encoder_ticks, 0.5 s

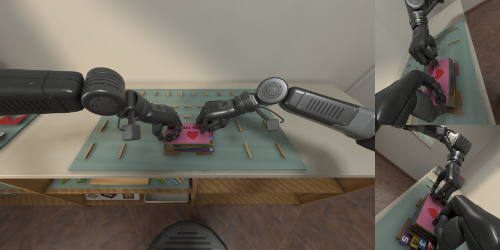R joints 101 51 -87 107 129 -47 -49, 463 -56 76, 0 35 -94, -1 94 35, 0, tips 21 44 80, 17 50 125, 6 43 74, -10 40 66, -22 39 60. L joints 133 44 -112 123 98 -43 16, 435 62 82, 0 0 -100, -48 88 0, 19, tips 16 -29 124, 24 -63 126, 6 -63 125, -10 -40 58, -21 -40 53. Torso joints 147. Base. Head 0 36. Camera 190 0 419, 66 0 -75, 0 -100 0
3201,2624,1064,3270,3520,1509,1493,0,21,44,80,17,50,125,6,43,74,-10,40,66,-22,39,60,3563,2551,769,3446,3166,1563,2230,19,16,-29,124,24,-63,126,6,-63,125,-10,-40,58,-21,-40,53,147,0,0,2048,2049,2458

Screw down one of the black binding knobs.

3198,2623,1060,3270,3516,1510,1493,0,21,44,80,16,54,125,6,43,75,-10,41,66,-22,39,60,3367,2482,954,3203,3539,1272,1393,5,15,-40,121,23,-56,124,6,-58,124,-10,-43,56,-22,-42,50,147,0,0,2048,2049,2458
